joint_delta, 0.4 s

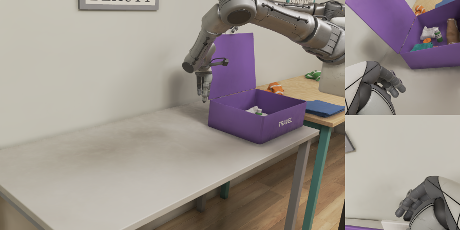R joints 85 67 -73 94 102 -37 64, 767 -170 473, -6 75 -66, 99 -1 -10, 29, tips 15 28 134, 25 73 136, 6 75 135, -11 73 132. L joints 96 95 -129 114 -40 20 121, 490 332 252, -4 -4 -100, -64 77 0, 73, tips 11 -6 134, 25 -96 136, 6 -96 135, -11 -97 131. Torso joints 825. Base. Camera -479 1556 667, 65 -69 -31, -71 -70 7

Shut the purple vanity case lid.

R499500500500500501500488t501506500i500494500m500493500r500495500 L468514534496488511506507t499504500i500496500m500496500r500496500 T501 B500500500
